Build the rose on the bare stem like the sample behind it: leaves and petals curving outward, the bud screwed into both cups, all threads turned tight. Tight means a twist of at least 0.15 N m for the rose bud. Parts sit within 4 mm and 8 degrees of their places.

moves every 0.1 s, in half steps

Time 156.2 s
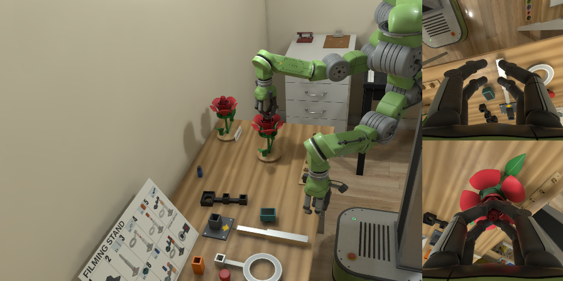C535 R533717604500600501598500522000t519496646i518505647m482505646r482496646e607674612 L557733472500600500442500418019t518517647i518483646m482483647r482517647e618689516

R503502501500616500500
R503502501500614500500
R504500501500614500500e497506499
R504500501498614501500
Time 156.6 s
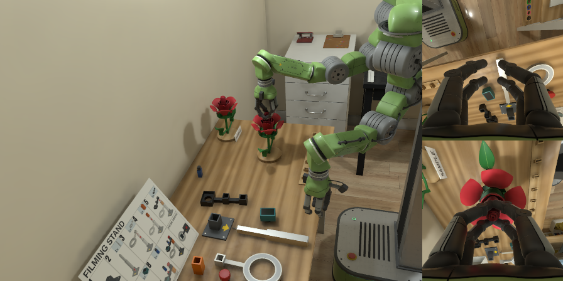C535 R533717604500600501582501443000t519496646i518505647m482505646r482496646e606677612 L557733472500600500442500418019t518517647i518483646m482483647r482517647e618689516

R503502501498612501500e496502501
R503500501500612500500e496498501
R504500501499612498500e496498501 L503498501
R504500501500612500500e496500501
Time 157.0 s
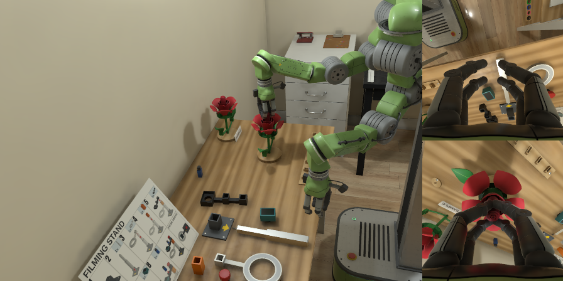C535 R533717604500600500515500401000t519496646i518505647m482505646r482496646e606677612 L557733473500600500442500418019t518517647i518483646m482483647r482517647e618689517

R503500501500612500500e498500501
R503500501500612500500e498502501
R504500501498614501500e498502501
R503500501498614501500e499500503
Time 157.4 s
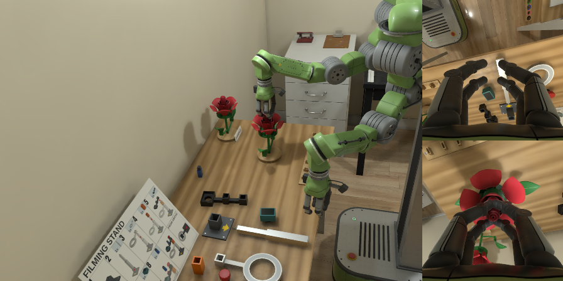C535 R533717604500600500438500422000t519496646i518505647m482505646r482496646e606677612 L557733473500600500442500418019t518517647i518483646m482483647r482517647e618689517

R503500501500612500500
R503500501500612500500e497504499
R503500501501612502500
R503500501500612500500
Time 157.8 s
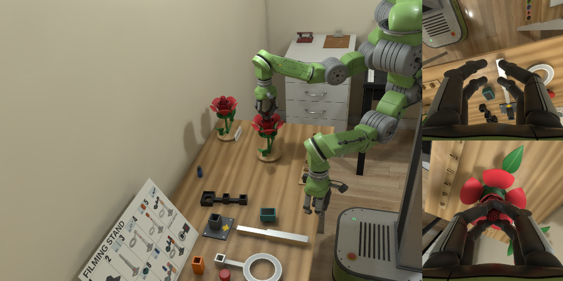C535 R533717604500600500400500492000t519496646i518506647m482506646r482496646e606678612 L557733473500600500442500418019t518517647i518483646m482483647r482517647e618688517

R503500501500608500500
R503500501500590500500t500515491i500476485m500478487r500523486
R503500501501566502500t500500497i500495495m500496496r500504496
R503500501500536500500t500490500i500509499m500509500r500490500
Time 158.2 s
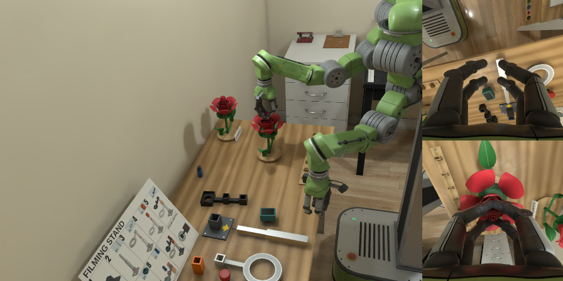C535 R533717604500600500412500548000t519494645i518506646m482507645r482495645e605681612 L557733473500600500442500418019t518517647i518483646m482483647r482517647e618689517

Rt500489501i500511500m500510501r500488501e508480499
Re509478501
R504498501499496503500r500494501
R504498501499476503500t500499500r500498500
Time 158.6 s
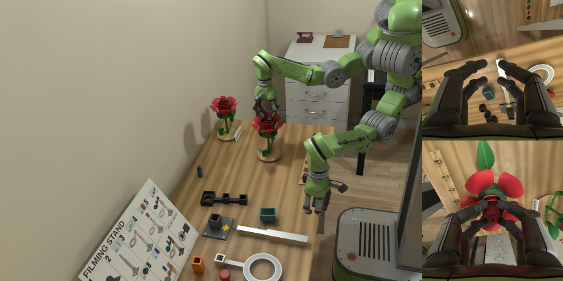C535 R533717604500600500412500548016t519484647i518516646m482516646r482484647e605681612 L557733473500600500442500418019t518517647i518483646m482483647r482517647e618689517

R503498501500452500500
R503496501502422499500
R503498501500398500500
R503500501500388500500
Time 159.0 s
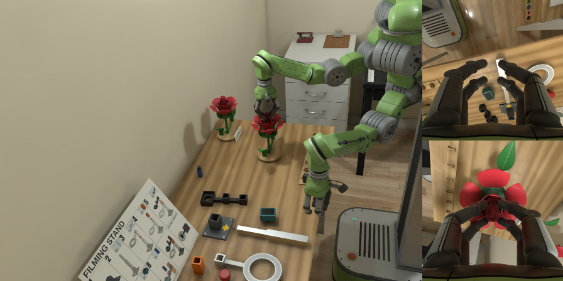C535 R533717604500600500401500488016t519484647i518516646m482516646r482484646e606680612 L557733473500600500442500418019t518517647i518483646m482483647r482517647e618689517

R503498501500386500500
R503498501500386500500
R503498501500386500500
R503498503500386500500
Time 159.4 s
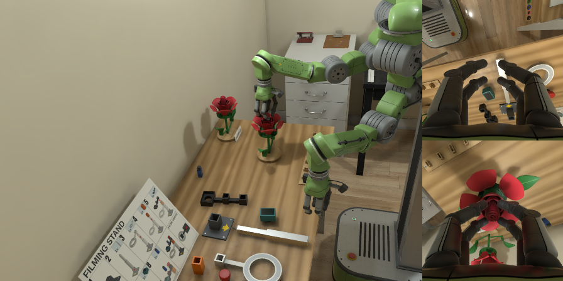C535 R533717604500600500442500419016t519484647i518516646m482516646r482484646e606676612 L557733473500600500442500418019t518517647i518483646m482483647r482517647e618689517

R504498501500386500500
R503498501500386500500
R503498501500386500500
R503500501500386500500
